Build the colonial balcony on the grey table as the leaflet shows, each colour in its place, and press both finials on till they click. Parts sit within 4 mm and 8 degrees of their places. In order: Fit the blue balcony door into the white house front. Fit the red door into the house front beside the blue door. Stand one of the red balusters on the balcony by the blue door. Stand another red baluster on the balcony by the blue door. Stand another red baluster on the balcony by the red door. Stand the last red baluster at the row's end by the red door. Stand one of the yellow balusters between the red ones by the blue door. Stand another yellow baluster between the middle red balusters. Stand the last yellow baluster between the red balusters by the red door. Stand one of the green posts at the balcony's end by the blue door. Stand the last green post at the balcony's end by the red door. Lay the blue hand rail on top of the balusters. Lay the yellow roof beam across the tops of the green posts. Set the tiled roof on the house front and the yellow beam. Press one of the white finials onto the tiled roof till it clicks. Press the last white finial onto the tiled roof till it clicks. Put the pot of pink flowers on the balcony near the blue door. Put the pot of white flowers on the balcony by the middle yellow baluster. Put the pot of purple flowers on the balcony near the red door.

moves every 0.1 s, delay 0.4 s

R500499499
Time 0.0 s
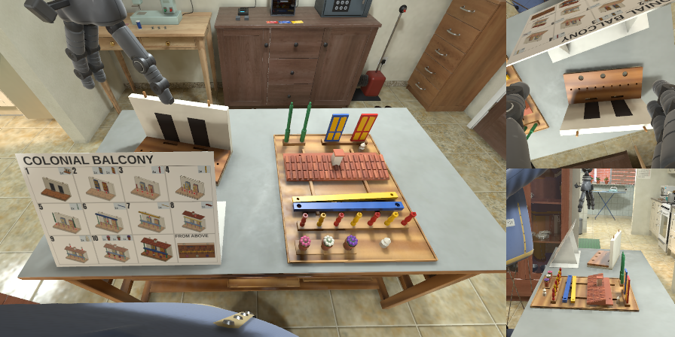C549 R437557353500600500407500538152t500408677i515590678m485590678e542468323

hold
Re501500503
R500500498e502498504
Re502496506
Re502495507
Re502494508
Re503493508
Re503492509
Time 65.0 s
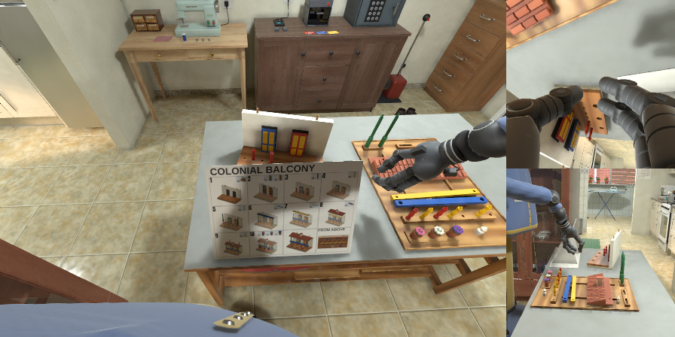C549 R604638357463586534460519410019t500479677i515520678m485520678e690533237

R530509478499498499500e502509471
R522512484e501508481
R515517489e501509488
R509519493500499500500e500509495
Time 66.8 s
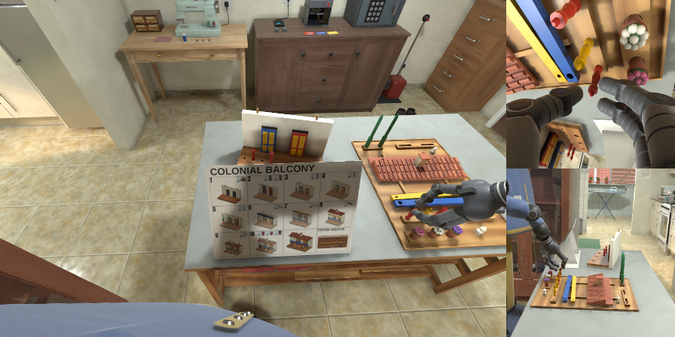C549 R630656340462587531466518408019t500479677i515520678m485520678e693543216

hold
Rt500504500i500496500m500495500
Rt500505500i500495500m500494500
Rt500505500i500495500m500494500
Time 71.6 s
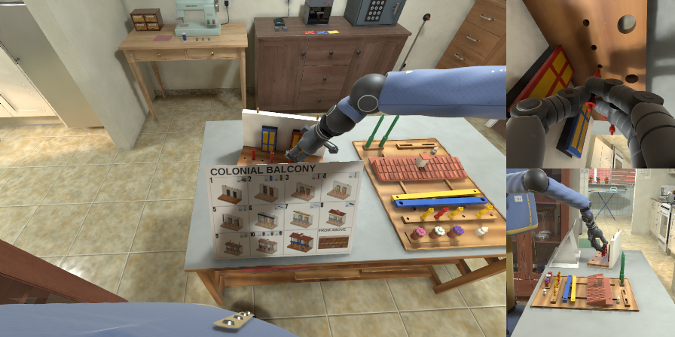C549 R537650397469587539447518417000t500488676i515502675m485514679e650535312

R500504499500500501500
R499505500
R499505500
R499504500
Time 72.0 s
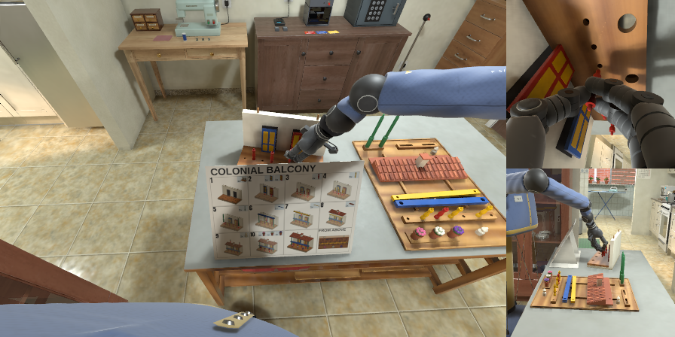C549 R537650397469587539447518417000t500488676i515502675m485514679e650536312

R499505499
R499505499
R499505499
R499505500
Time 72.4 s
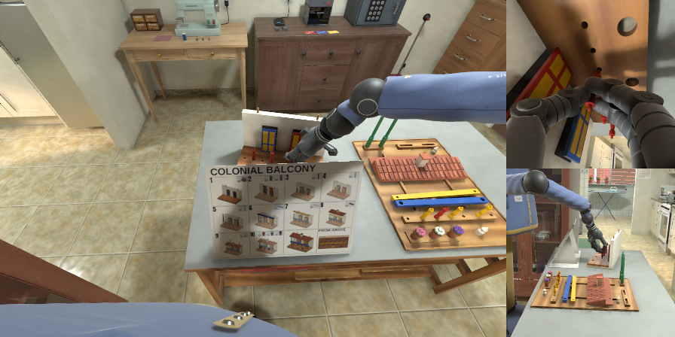C549 R537653397468587539447518417000t500488676i515502675m485514679e651538312

R499505500
R499503499
hold
hold
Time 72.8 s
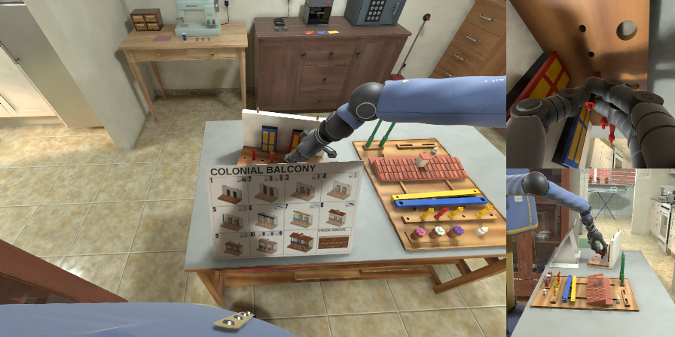C549 R537656397468587539447518417000t500488676i515502675m485514679e651540312

hold
Rt500507497i500499499m500489495
Rt500502499i500499500m500497499
R499499500t500499500i500501500m500501500
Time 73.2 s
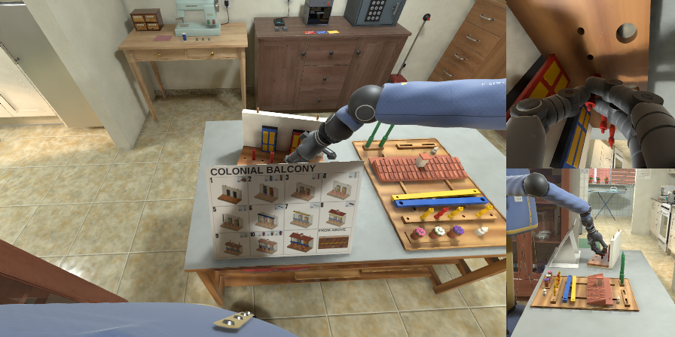C549 R537657397468587539447518417000t500488676i515502675m485514679e651541312

Rt500498500i500503500m500502500
Rt500497500i500504500m500503500
Rt500495500i500508501m500504500
Rt500492500i500512502m500506499
Rt500495500i500512502m500503499
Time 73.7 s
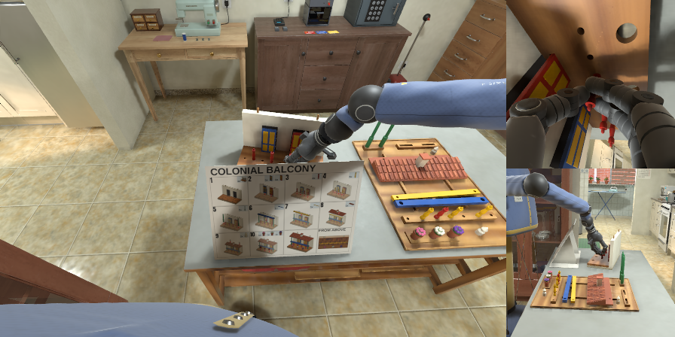C549 R537657397468587539447518417000t500487676i515503675m485515679e651541312

Rt500497500
Ri500505501
R499495499
R499485499e501490498
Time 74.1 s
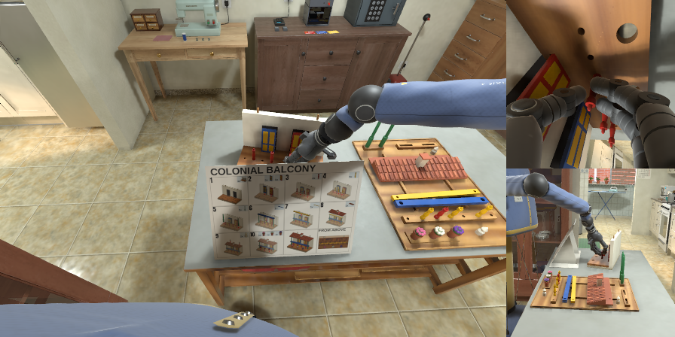C549 R537657397468587539447518417014t500480676i515513676m485520679e651541312

R501474498e503484495
R506466495e509479488
R514465490e516479480
R527466485e523480471
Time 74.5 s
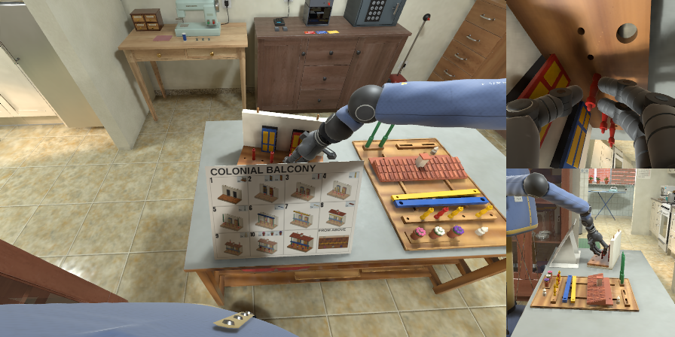C549 R537656397468587539447518417019t500479676i515519677m485521678e651539312

R537472479e530485462
R544481477e532490457
R547486476
R547491476499500500500
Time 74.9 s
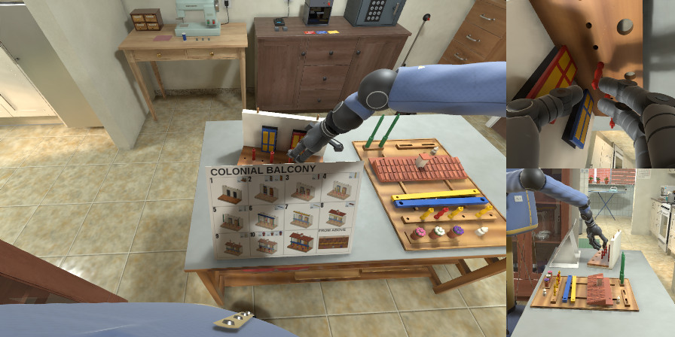C549 R542642394468586539447518417019t500479676i515519678m485521678e657530304

R548493477e530502452
R548496476e527500451
R549496477
R548498477
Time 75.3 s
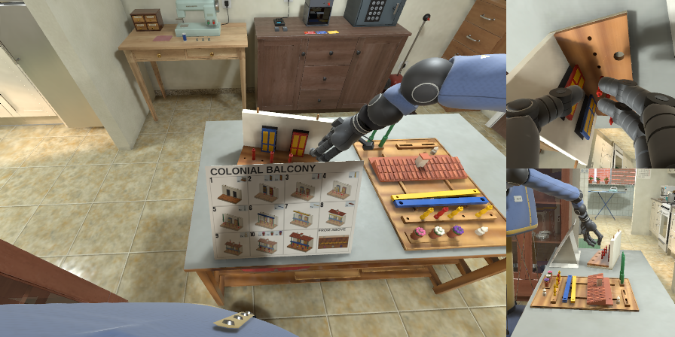C549 R561634385468586539447518417019t500479676i515519678m485521678e671526284

R548498477500500499500
R548498476e518505450
R548498476e515504451
R549498477e514507450
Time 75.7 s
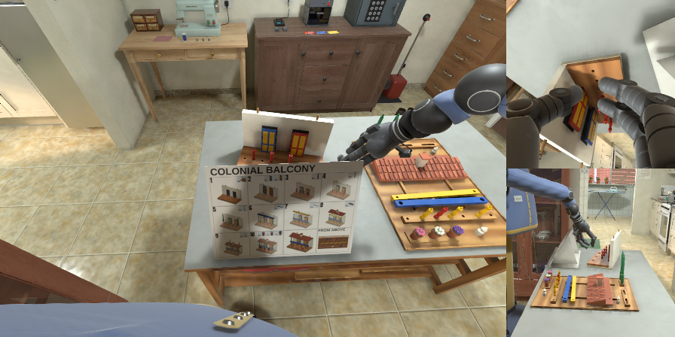C549 R582633376468586539446518417019t500479676i515519678m485521678e682528263

R549498477e511508452
R549499476499500499500e509508454
R548500476e508508454
R549501476
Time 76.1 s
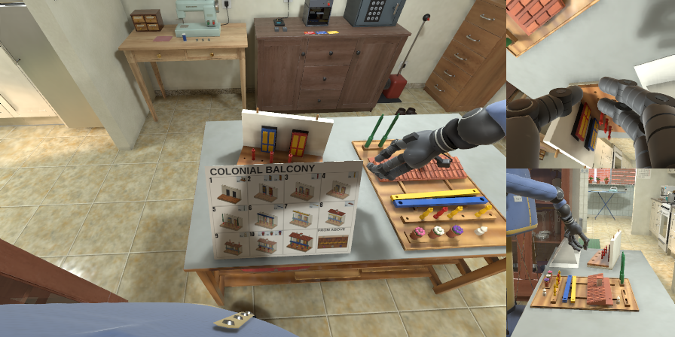C549 R603633366469587539447518417019t500479676i515519678m485521678e689530242

R548503477
R547506476
R545511476e502510463
R539518478500500499500
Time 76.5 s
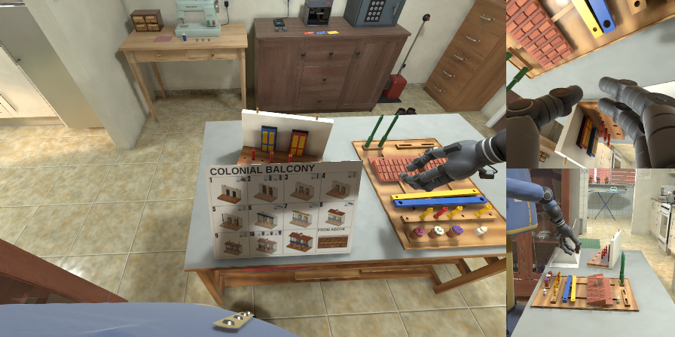C549 R624633356469587539447518417019t500479676i515519678m485521678e692533222

R532523481
R523526485
R516524490
R507519494
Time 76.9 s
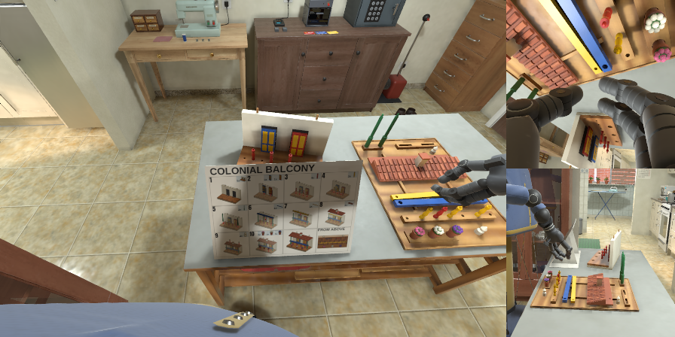C549 R644637346469587539447518417019t500479676i515519678m485521678e692538207

R501513497
hold
R498500500
hold
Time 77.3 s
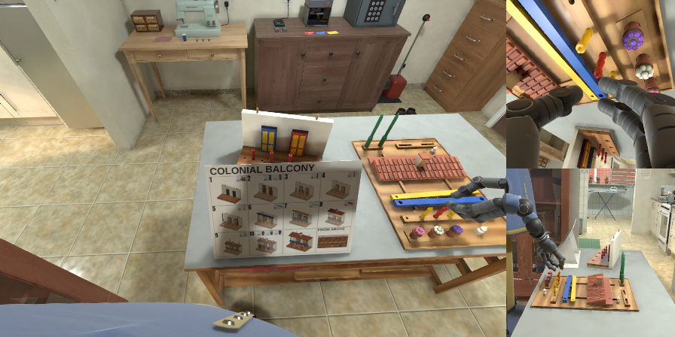C549 R654648341469587538447518417019t500479676i515519678m485521678e693543203

hold
R499508500
R499517500
R499519499e500504506
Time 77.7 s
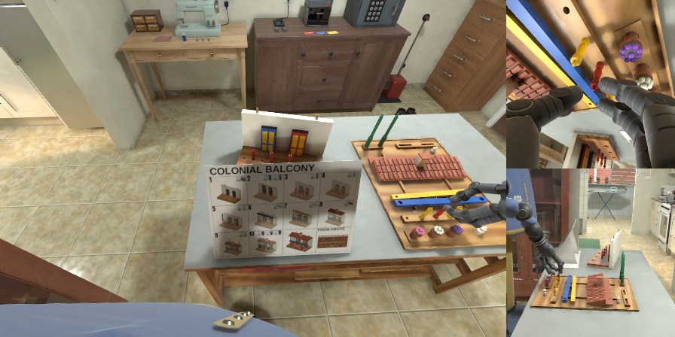C549 R654651340470587539447518417019t500479676i515519678m485521678e693543203

R499515499e500502505
R498507500
hold
hold
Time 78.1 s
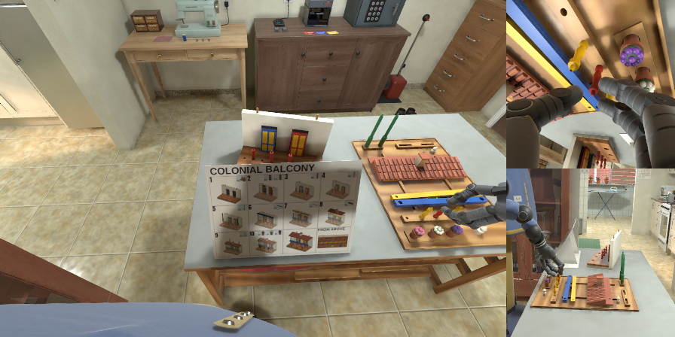C549 R654656341470587538447518417019t500479676i515519678m485521678e693544205

R499498499
Rt500504500i500497500m500495499
Rt500505500i500496500m500494499
hold
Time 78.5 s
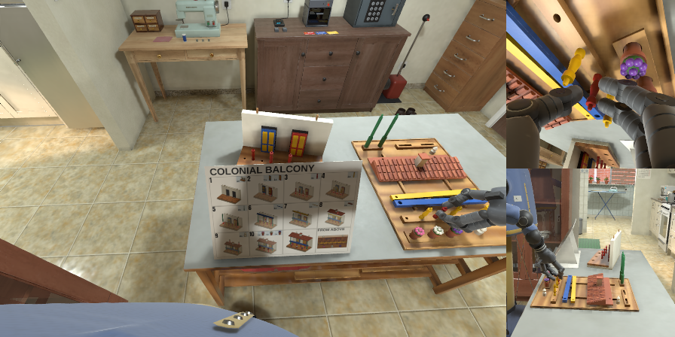C549 R654659341470587539447518417019t500479676i515519678m485521678e693545206

Rt500505500i500496500m500496500
Rt500504500i500496500m500496500
Rt500505500i500496500m500496500
Rt500499500i500496500m500501500
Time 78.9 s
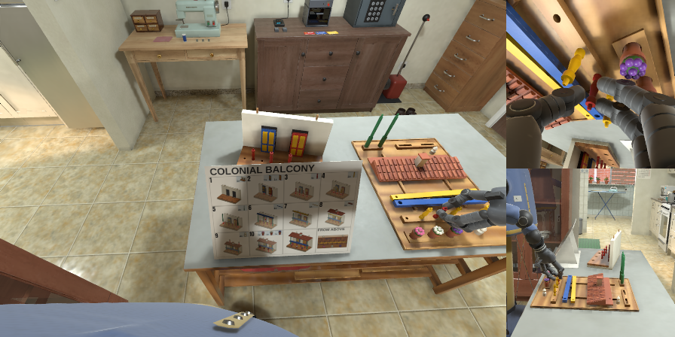C549 R654659341470587539447518417011t500483676i515516678m485516678e693545205

Ri500496501
Ri500496501
Rt500501500i500501500m500499500
Rt500507498i500497498m500495499
